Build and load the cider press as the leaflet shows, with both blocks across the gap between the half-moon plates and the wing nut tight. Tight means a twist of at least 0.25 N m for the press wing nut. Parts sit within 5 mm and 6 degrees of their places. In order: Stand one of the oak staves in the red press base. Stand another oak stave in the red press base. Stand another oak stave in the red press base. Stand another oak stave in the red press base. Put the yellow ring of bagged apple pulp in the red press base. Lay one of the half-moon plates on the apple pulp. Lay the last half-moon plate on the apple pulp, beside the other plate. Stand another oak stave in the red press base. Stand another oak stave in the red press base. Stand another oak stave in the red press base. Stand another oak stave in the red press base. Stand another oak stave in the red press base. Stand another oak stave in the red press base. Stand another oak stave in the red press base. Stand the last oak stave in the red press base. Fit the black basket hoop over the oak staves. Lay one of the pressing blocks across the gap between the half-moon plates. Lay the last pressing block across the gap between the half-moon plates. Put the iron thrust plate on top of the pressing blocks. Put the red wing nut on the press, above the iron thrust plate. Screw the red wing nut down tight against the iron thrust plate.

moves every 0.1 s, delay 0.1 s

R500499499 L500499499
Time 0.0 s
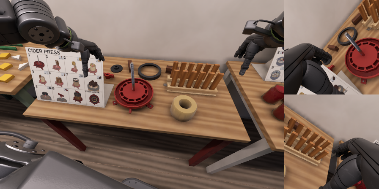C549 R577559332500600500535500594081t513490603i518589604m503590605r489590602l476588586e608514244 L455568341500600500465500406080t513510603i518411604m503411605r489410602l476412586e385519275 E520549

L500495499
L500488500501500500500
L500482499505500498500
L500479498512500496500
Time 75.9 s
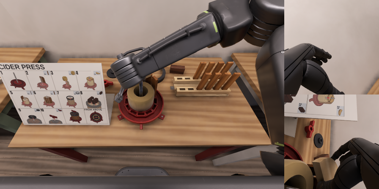C554 R485593335535586538426500567030t514509604i513566605m505538553r492536547l482535542e555521305 L397542330527579555466562429080t513510603i518411604m503410605r489410602l476412586e370546220 E500554

R502499500500503500500t500519497
R502499500500504500500
R502500500500504500500
R503500500501504500500
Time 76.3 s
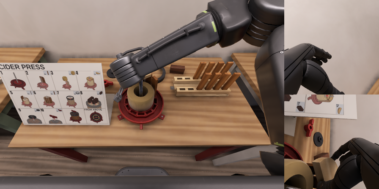C554 R486593335536586537428500570030t513509604i513566605m505538553r492536547l482535542e555521306 L397542330527579555466562429080t513510603i518411604m503410605r489410602l476412586e370546220 E500554

R503500500501504500500
R503499500501503499500
R503499500500503499500
R502500500500504499500
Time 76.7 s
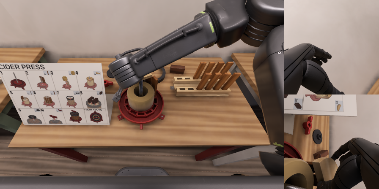C554 R486593336538585536431500573030t513509604i513566605m505538553r492536547l482535542e554521306 L397542330527579555466562429080t513510603i518411604m503410605r489410602l476412586e370546220 E500554

R502500500500504500500
R502500500500504500500
R503499500501504500500e494497499
R503499500501504500500
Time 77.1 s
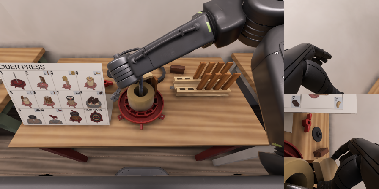C554 R487594336540585534435500576030t513509604i513566605m505538553r492536547l482535542e553521306 L397542330527579555466562429080t513510603i518411604m503410605r489410602l476412586e370546220 E500554

R503500500501504500500
R502500500500504499500
R502501500500503499500
R502501500500503499500e494497499
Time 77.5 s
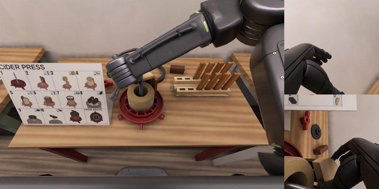C554 R487594336542585533438500579030t513509604i513566605m505538553r492536547l482535542e551520306 L397542330527579555466562429080t513510603i518411604m503410605r489410602l476412586e370546220 E500554

R503502499500503500500e493494497
R503503498e492492496
R502505498e492494497
R501506498e493498499
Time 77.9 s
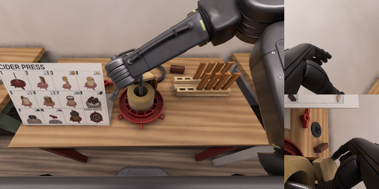C554 R488595336543585532440500580030t513509604i513566605m505538553r492536547l482535542e549518305 L397542330527579555466562429080t513510603i518411604m503410605r489410602l476412586e370546220 E500554

R501506498e496502501
R501506498
R502507499
R502507499
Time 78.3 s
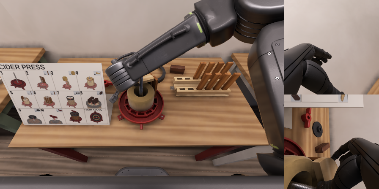C554 R488597336543585531440500580030t513509604i513566605m505538553r492536547l482535542e548519305 L397542330527579555466562429080t513510603i518411604m503410605r489410602l476412586e370546220 E500554

R501507499
R501506499
R501506499
R501506499
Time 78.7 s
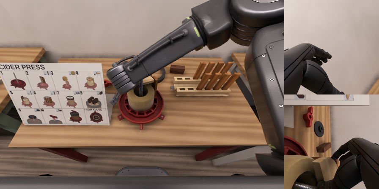C554 R488600336543585532440500580030t513509604i513566605m505538553r492536547l482535542e548521306 L397542330527579555466562429080t513510603i518411604m503410605r489410602l476412586e370546220 E500554

R501507499
R501507499
R501507499
R501506499
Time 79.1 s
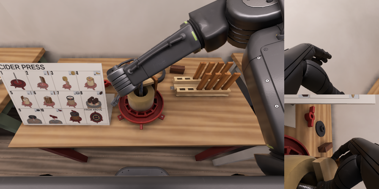C554 R488603336543585532440500580030t513509604i513566605m505538553r492536547l482535542e547523306 L397542330527579555466562429080t513510603i518411604m503410605r489410602l476412586e370546220 E500554

R501506498
R501506498
R501507499
R501507499
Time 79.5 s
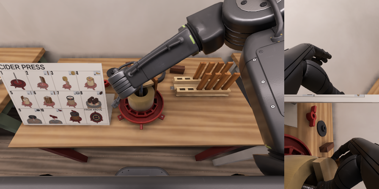C554 R488605336543585531440501580030t513509604i513566605m505538553r492536547l482535542e547524307 L397542330527579555466562429080t513510603i518411604m503410605r489410602l476412586e370546220 E500554

R501507499t500510499i501491499
R501506499t500501500i500499500
R501504499t500499500i500501500
R501502499t500499500i500501500
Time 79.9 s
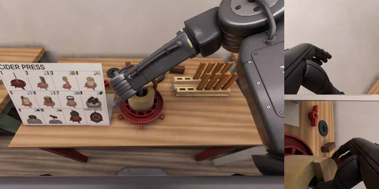C554 R488607336543585532440500580033t513507604i513568605m505538553r492536547l482535542e546526307 L397542330527579555466562429080t513510603i518411604m503410605r489410602l476412586e370546220 E500554

R501501499t500498500i500502500
Rt500497500i500502500
Rt500495500i500507500m500499504r500498502l500499503
Rt500497500i500506500m500500505r500499502
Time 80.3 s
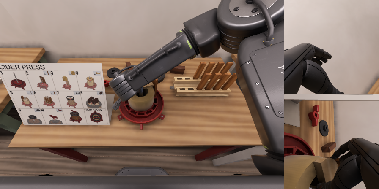C554 R488607336543585532440500580037t513504604i513571605m505537554r492536548l482535543e546526308 L397542330527579555466562429080t513510603i518411604m503410605r489410602l476412586e370546220 E500554

Rm500500505r500498505l501498505
Rm500500505r500500504l500500503
Rm500499504r500499503l500500502
R501499499m500499503r500500502l500500501
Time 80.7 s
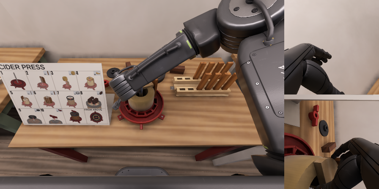C554 R488607336543585532440500580041t513503604i513575605m505536561r492534553l482534548e546526308 L397542330527579555466562429080t513510603i518411604m503410605r489410602l476412586e370546220 E500554

Rt499501500i500499500m500500502r500499503l501499502
R500498498498507504500t499503500i500496500e497500500
R498497497495518510500t500507500i500493500m500500498r500500499l501500500
R495496497494529511500t500502500i500497500m500500501r500500501l500500501e488506501
R492497497496536509500i500499500m500500501r500500501e476509500
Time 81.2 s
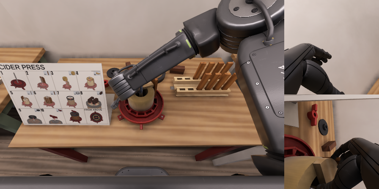C554 R487607335541588524449500586034t513507604i513570605m505536561r492534554l482533549e545527308 L397542330527579555466562429080t513510603i518411604m503410605r489410602l476412586e370546220 E500554

R491498498498532504500t500500501i500499500e467503496
R493499499500524501500t500506500i500493500m500500499r500500499l500500499e470500495
R496499500501514500500m500500497r500500497l500500498e479497495
R499499501501507500500t500503499i500499500m500500501r499500500l501500500e488498497
